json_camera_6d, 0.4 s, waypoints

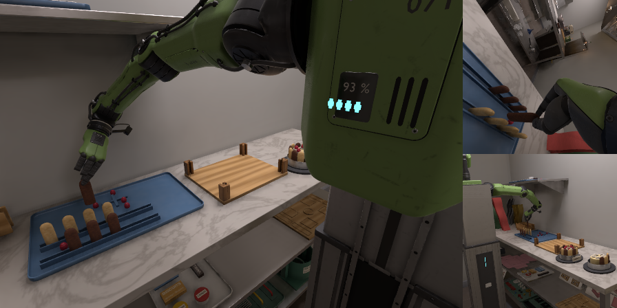R -418 72 671, -48 87 8, 47 34 -81, 0, tips 15 36 124, 16 56 125, 6 45 63, -10 43 55. Base. Camera 1323, -3 -92 -39
{"arm": {"position": [-0.418, 0.072, 0.671], "rotation": [0.737, 0.355, 0.575, 0.473, 0.336, -0.814], "gripper": 0.000, "thumb": [0.015, 0.036, 0.124], "index": [0.016, 0.056, 0.125], "middle": [0.006, 0.045, 0.063], "ring": [-0.010, 0.043, 0.055]}, "base": [0.000, 0.000, 0.000]}

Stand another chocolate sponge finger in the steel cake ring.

{"arm": {"position": [-0.417, 0.072, 0.672], "rotation": [0.736, 0.358, 0.575, 0.471, 0.339, -0.814], "gripper": 0.000, "thumb": [0.016, 0.045, 0.120], "index": [0.018, 0.046, 0.123], "middle": [0.006, 0.045, 0.062], "ring": [-0.010, 0.042, 0.056]}, "base": [-0.050, 0.000, -0.005]}
